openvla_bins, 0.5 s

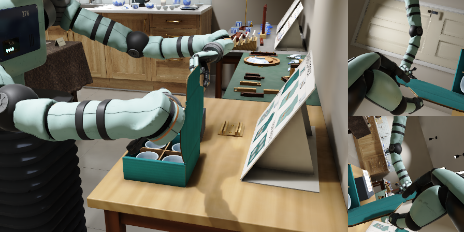R 2 -2 830, 39 38 84, -29 -81 51, 19, tips 13 17 104, 13 62 105, 5 37 63. L 75 -100 1076, 1 90 -43, 65 33 69, 20, tips 13 -17 104, 13 -61 105, 5 -37 62. Base. Camera 521, -1 -93 -37

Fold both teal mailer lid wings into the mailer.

137 138 151 126 144 140 62 128 128 128 128 128 128 128 128 128 127 152 117 129 115 124 62 128 128 128 128 128 128 128 128 128 128 128 128
